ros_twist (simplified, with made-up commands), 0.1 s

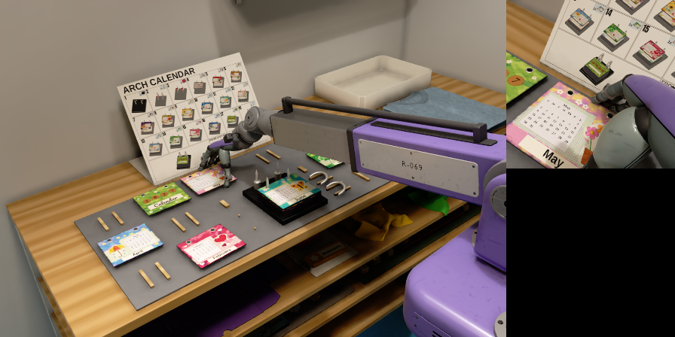R 879 69 21, 1 36 -93, 100 7 4, 93, tips 16 -11 121, 21 102 119, 4 108 121, -13 107 118, -28 99 100. Base. Camera -208 730 785, 69 -51 -51, -62 -78 -6

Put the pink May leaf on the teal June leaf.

twist: {linear: {x: -0.003, y: 0.004, z: 0.032}, angular: {x: 0.00, y: 0.00, z: 0.00}}
gripper: {position: 0.086}
thumb: {thumb_x: 0.000, thumb_y: 0.000, thumb_z: 0.000}
index: {index_x: 0.000, index_y: 0.000, index_z: 0.000}
middle: {middle_x: 0.000, middle_y: 0.000, middle_z: 0.000}
ring: {ring_x: 0.000, ring_y: 0.000, ring_z: 0.000}
little: {little_x: 0.000, little_y: 0.000, little_z: 0.000}
cmd_vel: {linear: {x: 0.000, y: 0.000}, angular: {z: 0.00}}
